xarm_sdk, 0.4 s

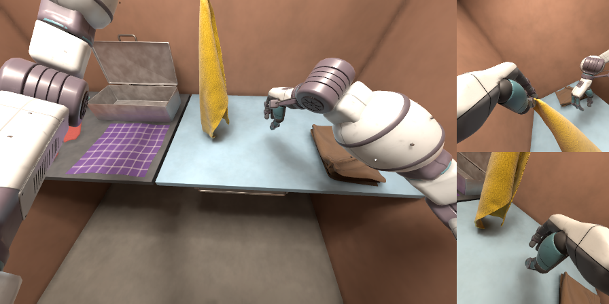R 682 -134 1055, 18 3 -98, 97 17 18, 31, tips 22 32 154, 30 84 155, 6 83 154. L 822 106 1390, 4 -50 -86, -7 86 -50, 0, tips 19 -55 151, 29 -67 154, 6 -66 154. Base. Head 3 49. Camera 208 4 1405, 66 3 -75, 5 -100 0
right.set_servo_cartesian([681.6, -133.8, 1054.6, 169.5, 0.0, 99.9])
right.set_gripper_position(220)
right.move_thumb(21.5, 32.3, 153.5)
right.move_index(30.1, 83.7, 154.7)
right.move_middle(5.8, 83.5, 154.5)
left.set_servo_cartesian([821.7, 105.5, 1389.9, -149.9, -0.2, -175.3])
left.set_gripper_position(0)
left.move_thumb(18.5, -55.3, 150.6)
left.move_index(29.2, -66.5, 153.9)
left.move_middle(5.9, -66.3, 153.5)
base.move(0.0, 0.0, 0.0)
head.move(2.8, 48.8)

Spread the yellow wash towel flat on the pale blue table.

right.set_servo_cartesian([681.5, -133.8, 1054.6, 169.5, 0.0, 99.9])
right.move_thumb(21.4, 32.6, 153.5)
right.move_index(30.0, 83.3, 154.6)
right.move_middle(5.8, 83.6, 154.6)
left.set_servo_cartesian([821.6, 105.5, 1390.3, -149.9, -0.2, -175.3])
left.move_thumb(25.8, -86.4, 134.5)
left.move_index(28.3, -43.2, 142.4)
left.move_middle(7.0, -55.8, 148.6)
